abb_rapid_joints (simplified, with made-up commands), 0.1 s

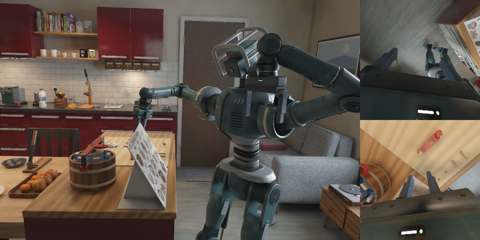R joints 64 105 -62 120 -92 85 92, 316 -493 207, 12 -13 -98, -96 -27 -8, 34. L joints 155 67 -117 108 -56 115 -137, 322 339 424, 0 0 -100, 0 -100 0, 110. Torso joints 481. Base. Camera 987 837 564, -57 -80 -20, -82 58 3
T_ROB_R: MoveAbsJ [64.4,104.7,-61.9,120.0,-92.1,85.1,92.0], v10, fine, tool0;
T_ROB_R: g_MoveTo 33.7;
T_ROB_L: MoveAbsJ [155.4,67.4,-117.0,108.2,-55.9,114.9,-137.2], v10, fine, tool0;
T_ROB_L: g_MoveTo 110.0;
Set_torso [480.9];
Set_base [0.0,0.0,0.0];

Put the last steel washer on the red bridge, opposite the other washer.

T_ROB_R: MoveAbsJ [64.7,114.8,-68.0,121.2,-89.2,78.9,87.4], v500, fine, tool0;
Set_base [-0.3,0.0,0.0];
